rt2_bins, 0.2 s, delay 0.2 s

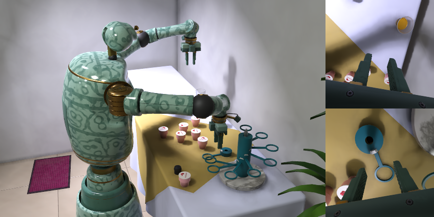R 542 -166 74, 0 0 -100, -13 -99 0, 50. L 595 382 306, 0 -1 -100, 100 -9 0, 30. Base. Camera -75 -1459 928, 23 87 -43, 96 -27 -2

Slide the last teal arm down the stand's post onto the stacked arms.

0 128 128 127 128 128 128 138 128 128 128 128 128 128 185 128 128 128
